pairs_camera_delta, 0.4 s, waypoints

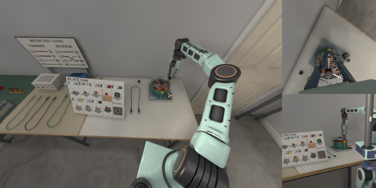R 263 -153 835, -1 62 79, 70 56 -43, 25. Base. Camera 710, 0 -62 -79

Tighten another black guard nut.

position x=-1 y=-1 z=+1 rotation rx=-0.6 ry=+32.7 rz=+41.1 grip=-10 | base forward=+0 left=+0 turn_left=+0.0
